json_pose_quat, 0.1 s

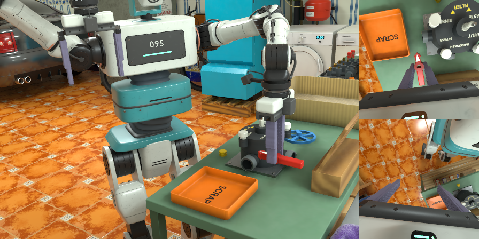R 290 -234 308, 0 0 -100, 0 100 0, 128. L 594 138 90, 0 0 -100, -50 87 0, 31. Camera 1325 -416 528, -87 35 -34, 40 91 -7
{"right": {"position": [0.290, -0.234, 0.308], "rotation": [0.000, 0.000, 1.000, 0.001], "gripper": 0.128}, "left": {"position": [0.594, 0.138, 0.090], "rotation": [0.001, 0.259, -0.966, 0.000], "gripper": 0.031}}

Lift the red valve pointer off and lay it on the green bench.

{"right": {"rotation": [0.000, 0.001, 1.000, 0.001]}, "left": {"position": [0.595, 0.138, 0.045], "rotation": [0.000, 0.259, -0.966, 0.001], "gripper": 0.021}}
